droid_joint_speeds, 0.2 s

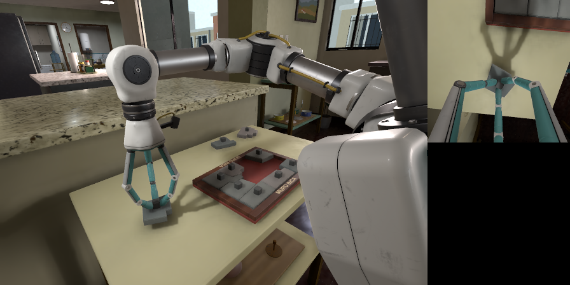R joints 131 4 -94 92 -72 87 104, 491 159 791, 0 0 -100, -96 30 0, 13, tips 0 -11 198, 12 6 199, -12 6 199. Torso joints 94. Base. Camera 82 280 1104, 75 -53 -39, -59 -80 -4

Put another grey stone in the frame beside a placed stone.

[0.11, 0.37, 0.04, 0.25, 0.10, 0.06, 0.36, 1.00, 0.000, 0.000, 0.000, 0.000, 0.000, 0.000, 0.000, 0.000, 0.000, 0.000, 0.000, 0.000, 0.00]
